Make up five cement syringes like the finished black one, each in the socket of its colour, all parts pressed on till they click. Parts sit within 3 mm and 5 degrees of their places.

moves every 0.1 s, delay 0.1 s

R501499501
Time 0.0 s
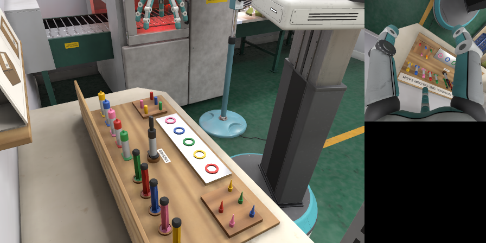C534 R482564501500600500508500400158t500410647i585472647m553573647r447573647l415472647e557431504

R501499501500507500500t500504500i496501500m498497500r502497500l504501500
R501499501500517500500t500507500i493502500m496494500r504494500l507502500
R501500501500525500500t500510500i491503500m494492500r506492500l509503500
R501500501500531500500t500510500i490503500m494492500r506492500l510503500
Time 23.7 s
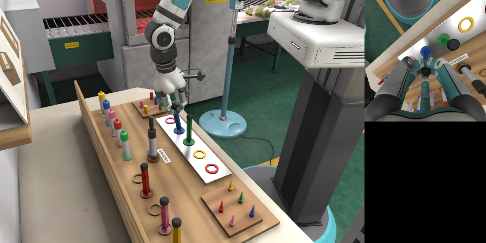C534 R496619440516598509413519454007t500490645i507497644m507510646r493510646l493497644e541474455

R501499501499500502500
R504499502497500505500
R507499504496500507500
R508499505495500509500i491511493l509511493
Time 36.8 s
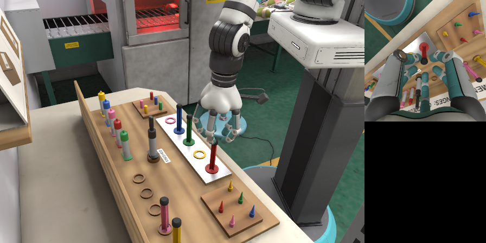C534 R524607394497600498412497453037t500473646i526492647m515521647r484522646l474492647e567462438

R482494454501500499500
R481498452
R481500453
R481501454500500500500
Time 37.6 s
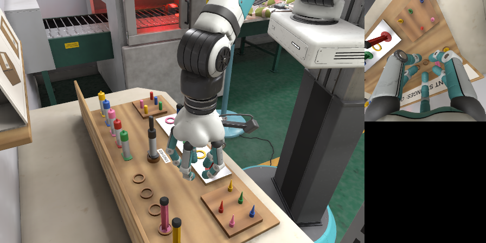C534 R508605355499600500412500453036t500474646i525492646m515521647r484521646l475492647e560482420

R484508460
R487508467499500500500
R492507478
R496505489
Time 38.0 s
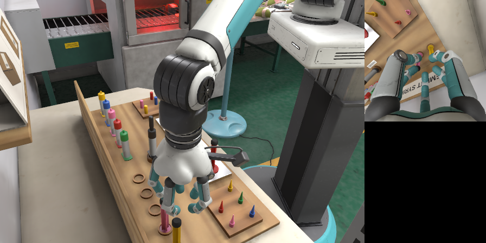C534 R501609338500600501412501453036t500474646i525492646m515521647r484521646l475492647e556501412

R499502496
hold
hold
hold
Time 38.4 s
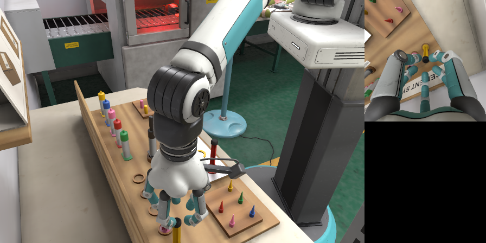C534 R500610334500600500412500453036t500474646i525492646m515521647r484521646l475492647e555506410

hold
R501506502
R501514502
R501521502
R501522501
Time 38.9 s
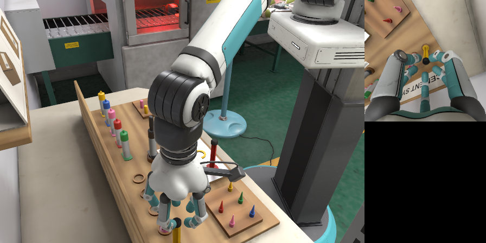C534 R500613335500600500412500453036t500474646i525492646m515521647r484521646l475492647e555508410

R501517501
R501509501
R501503501
hold
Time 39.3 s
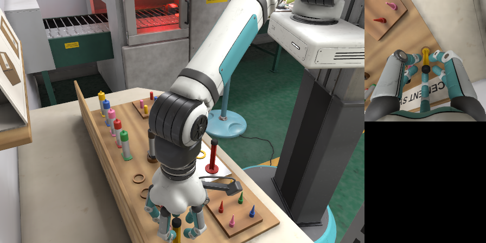C534 R500621335500600500412500453036t500474646i525492646m515521647r484521646l475492647e554513409

hold
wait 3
R501497502
hold
hold
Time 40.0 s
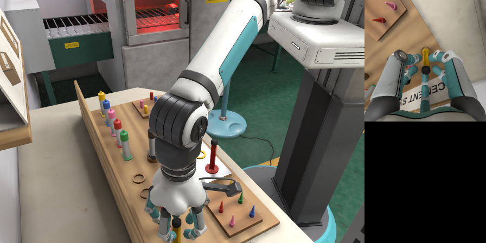C534 R500621335500600500412500453036t500474646i525492646m515521647r484521646l475492647e554513409

hold
R501500501t500501500i499501500m499498500r501499500l501500500
R501500501t500504500i495502500m497495500r503496500l505501500
Rt500508500i492503500m495493500r505494500l508503500
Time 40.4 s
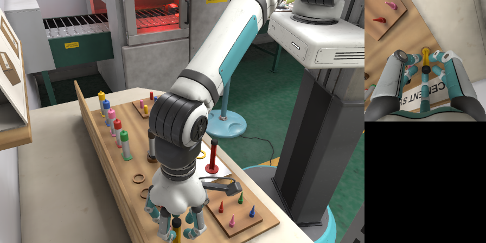C534 R500621335500600500412500453035t500475646i525492646m514520647r485521646l475492647e554513409

R501499501t500510500i490503500m494491500r506492500l510504500
Rt500511500i489503500m496495500r507491500l511504500
Rt500505500i495502500m496495499r503496500l505502500
R501499501t500505500i495502499m497496499r503495499l505501499
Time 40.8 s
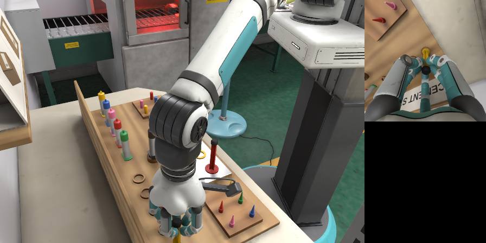C534 R500622335500600500412500453014t500486647i514495647m509512647r491512647l486496647e554514409

Rt500507496i489504493m492489493r507491493l511503493
Rt500516490i478507484m486480484r514481484l523507484
R501499502t500521485i472509477m482475476r518476477l529510477
Rt500519487i476508481m483477479r516478480l524509481
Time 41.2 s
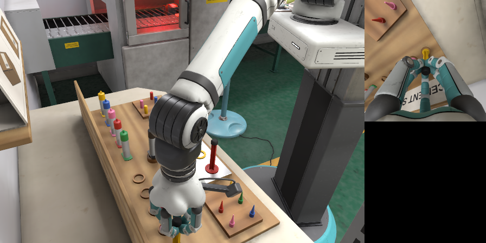C534 R500622335500600500412500453007t500489646i509496644m507509646r493510645l492496644e554514409

Rt500520485i478509482m482475477r517477478l521511482
R501492501t500521484i477510481m481474475r518475476l523511480
R501484502t500522484m481473474l523512480
R502474506500500499500t500522483i476510479m480472472r519473474l524512478
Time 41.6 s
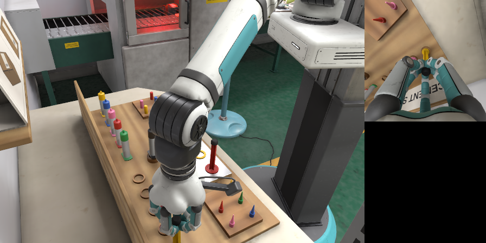C534 R500620335500600500412500453006t500490645i507497643m506509645r493509645l493497643e554513409

R502468514501500498500t500523482i475511478m480471470r520472472l525512477
R503469529502500497500
R504475545502500497500t500524482m479470469r520472471l525513477
R505482554502500497500t500524481i474511477m479470468r520471470l526513476
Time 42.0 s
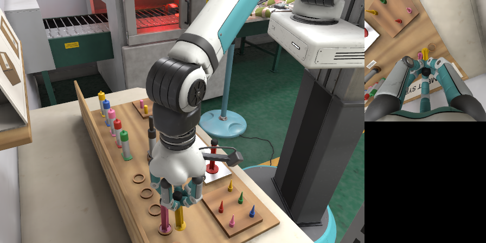C534 R500609343503600502412503453006t500490644i506497643m506509645r494509645l493497643e555501413

R505488556502500496500m479469467r520471469
R505493556502500496500
R505496556502500496500
R505498557503500496500
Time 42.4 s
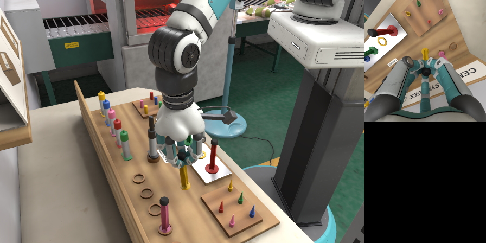C534 R502604367508600504412509453006t500490644i506497643m506509645r494509645l494497643e555483424

R505500557503500496500t500525481i475512477m479469466r520470469l525514476
R505503557503500496500
R505505555502500496500
R505506547
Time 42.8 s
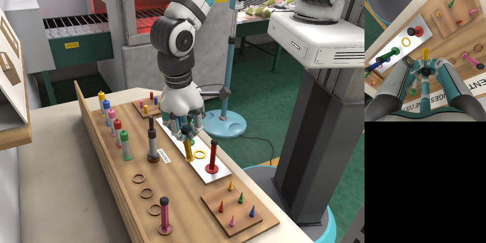C534 R504605391514599507413515454006t500490644i506497643m506509645r493509645l493497643e554474434

R504506538501500499500
R503506525i476512478r520470468l524515477
R502505514
R501503507501500500500
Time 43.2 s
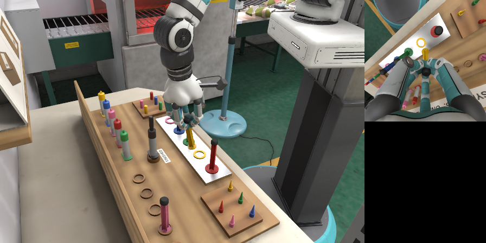C534 R506608405515599508413517454006t500490644i506497643m506509645r493509645l493497643e552471440

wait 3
Ri477512479m479468466r520469468l523516478
hold
hold
R508506504500500499500
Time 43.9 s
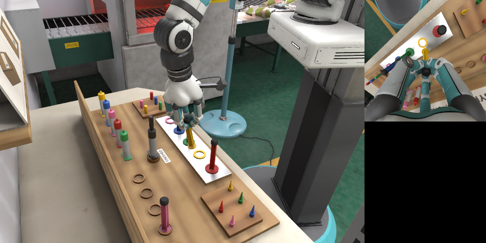C534 R506609406515598508413518454006t500490644i506497643m506509645r493509645l493497643e552471440

R514513507
R516516508i477513480m479468465r520469467l522517478
R513514507499500500500
R509512505
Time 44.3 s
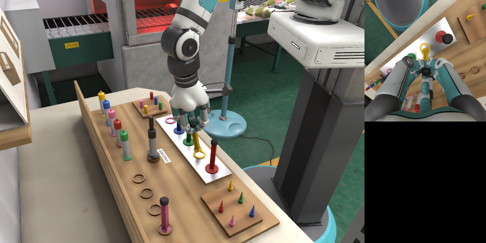C534 R511614408516598509413519454006t500490644i506497643m506509645r493510645l493497643e551472440

R505509504r519469469l522517479
R502506502
R501504501t500524481i478513481
R500502500
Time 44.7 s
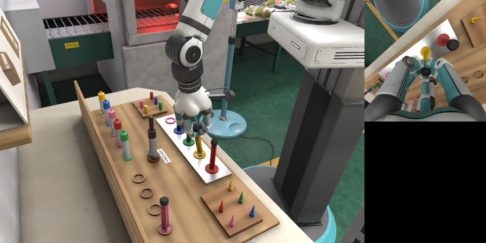C534 R512618409517598508413518454006t500490644i506497643m506509645r493510645l493497643e550473439

R499500500i479513481l521518480
R499499500
R500499501499500502500
R504499503498500505500m480467464
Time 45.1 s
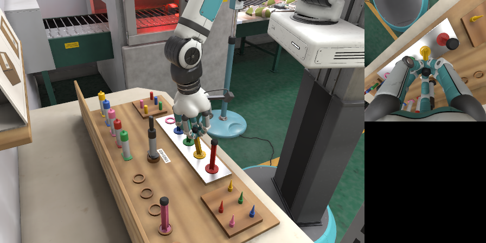C534 R512619409516598508413518454006t500490644i506497643m506510645r493510645l493497643e550474439

R507499504496500507500
R509499505495500509500
R509499505495500509500
R509500505496500508500i480514482m480467463r519469467l520519480
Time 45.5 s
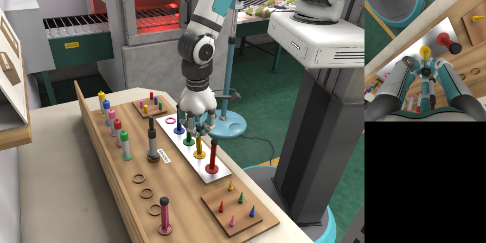C534 R514619410506600502412506453006t500490644i506497643m506509645r493510645l493497643e553470440

R507502504497500506500
R505505503498500504500
R503510503
R503514502
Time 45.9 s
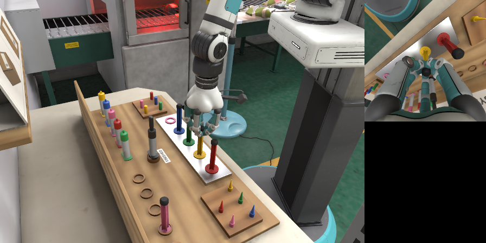C534 R516620411497600498412497453006t500490644i506497643m506509645r493510644l493497643e556467441

R503517502t500524482i471510472m479470469r521471470l530510472
R502517502t500524481i471510471m479470468r521470469l530511470
R502517502t500525481i470511471m478469467r522470468l531511470
Rt500526480i470511470m478469466r522470467l531512469
Rt500526479i469512469m477468465r522469466l532512468
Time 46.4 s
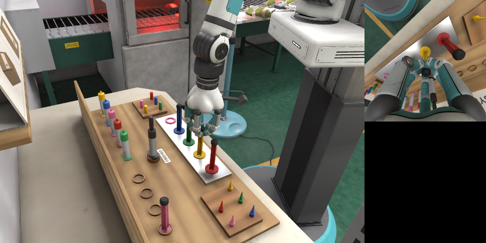C534 R516620411496600498412496453005t500490644i505497642m506509644r493509644l494497643e556468441

R503516502t500521485i475509478m482474475r518475476l525510477
R502511502t500508496i491504494m493490494r507491494l510504494
R501505501t500499500i500500501m500500501r500500501l500500501
R501503501i501500500m501500500r500501500l499500500
R501502501t500500499m500500499
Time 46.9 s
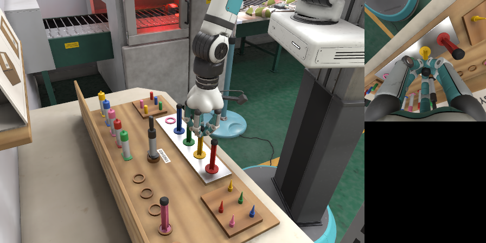C534 R516620411497600498412497453009t500488645i507496643m507510645r492510645l493496644e556467441

Rt500500499i501500499m500501499r500500499
R501501501t500498499i503500499m501502499r499502499l498500499
Rt500492500i511499501m505507500r495507500l490498501
R501498501t500485501i519497502m509512501r491512501l482496502
